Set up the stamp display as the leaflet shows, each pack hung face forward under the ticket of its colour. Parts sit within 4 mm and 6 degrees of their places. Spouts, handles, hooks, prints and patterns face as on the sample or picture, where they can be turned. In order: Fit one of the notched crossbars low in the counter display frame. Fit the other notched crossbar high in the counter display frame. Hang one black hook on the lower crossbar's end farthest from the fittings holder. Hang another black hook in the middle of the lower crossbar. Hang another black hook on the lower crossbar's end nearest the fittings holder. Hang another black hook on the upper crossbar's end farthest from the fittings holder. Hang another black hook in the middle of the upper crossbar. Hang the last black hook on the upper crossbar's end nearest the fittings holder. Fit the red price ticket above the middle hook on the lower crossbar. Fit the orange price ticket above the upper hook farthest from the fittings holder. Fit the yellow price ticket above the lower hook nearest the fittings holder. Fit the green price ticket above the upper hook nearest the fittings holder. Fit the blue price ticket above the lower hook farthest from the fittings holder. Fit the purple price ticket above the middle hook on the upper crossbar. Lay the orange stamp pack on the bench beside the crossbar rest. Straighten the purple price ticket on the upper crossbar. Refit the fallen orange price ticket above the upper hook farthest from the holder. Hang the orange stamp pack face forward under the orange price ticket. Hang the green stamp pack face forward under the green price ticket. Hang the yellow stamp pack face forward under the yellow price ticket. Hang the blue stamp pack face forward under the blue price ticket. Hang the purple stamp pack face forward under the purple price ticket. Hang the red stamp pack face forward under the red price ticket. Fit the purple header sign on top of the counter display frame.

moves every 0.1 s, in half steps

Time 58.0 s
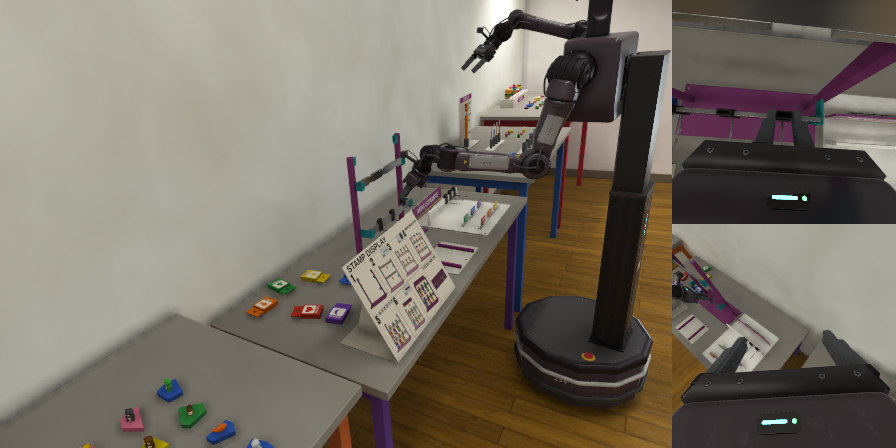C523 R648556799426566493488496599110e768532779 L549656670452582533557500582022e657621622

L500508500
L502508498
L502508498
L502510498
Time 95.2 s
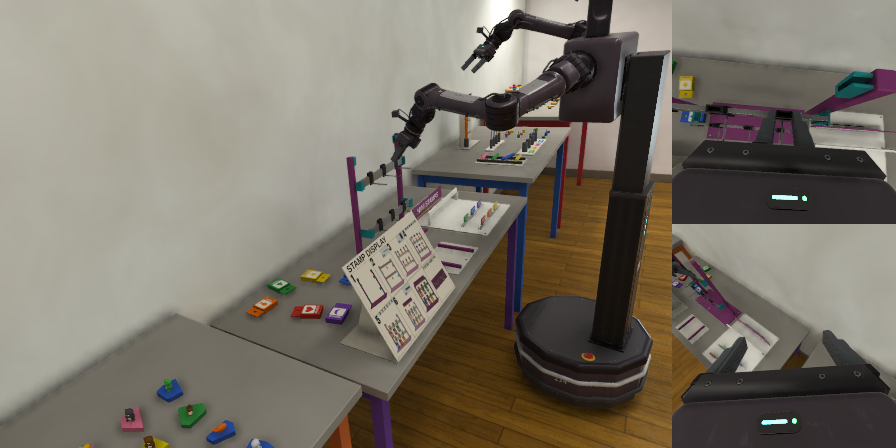C523 R648556799426566493488496599110e768532779 L544617673453582532556500583022e617567588

hold
hold
hold
hold
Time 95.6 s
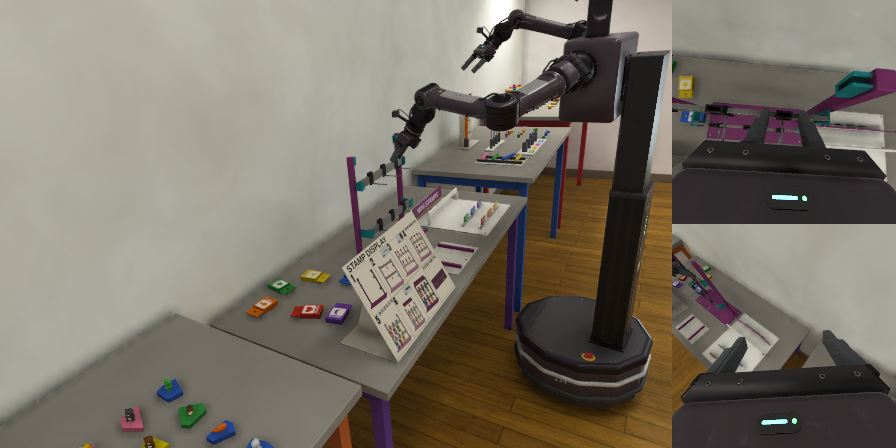C523 R648556799426566493488496599110e768532779 L544617673453582532556500583041e617567588

hold
hold
L518476490500502500523
L537458481500504502500
L560470484500510510500
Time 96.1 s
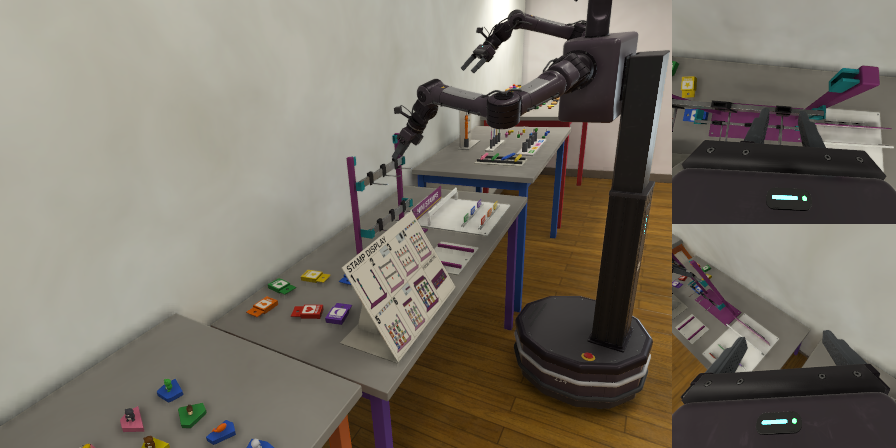C523 R648557799426566493488496599110e768532779 L547613672453582533557500582041e618564584

L580498492500518516500
L590520500500524518500
L595538505502528518500
L594554507505526513500
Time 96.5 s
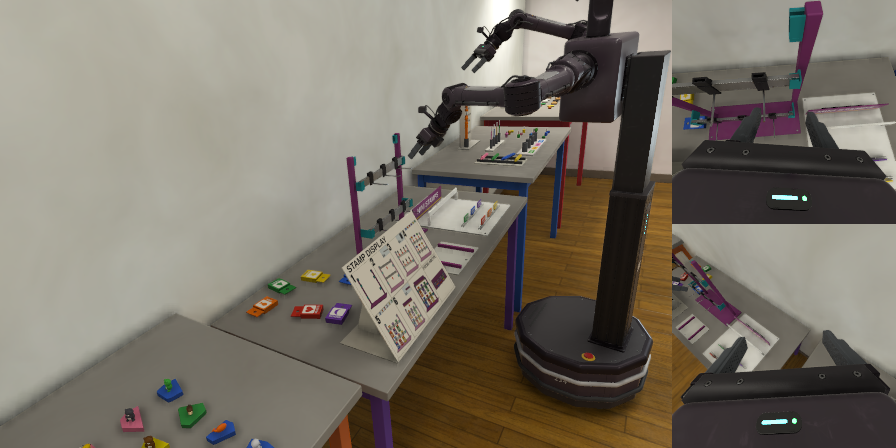C523 R648556799425566493488496599110e768532779 L566617671448575542570508571064e626553571

L592560506506522509500
L587566505507520503500
L585570503510518498500
L583574504511514493500
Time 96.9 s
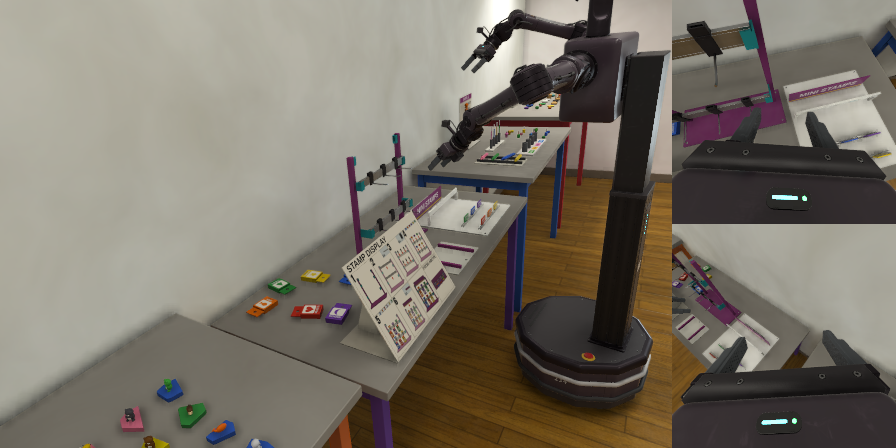C523 R648556799426566493488496599110e768532779 L583629673453572551578508561064e630547568

L580576502510512491500
L577576503508508492500
L575578503507502494500
L575578504507496496500
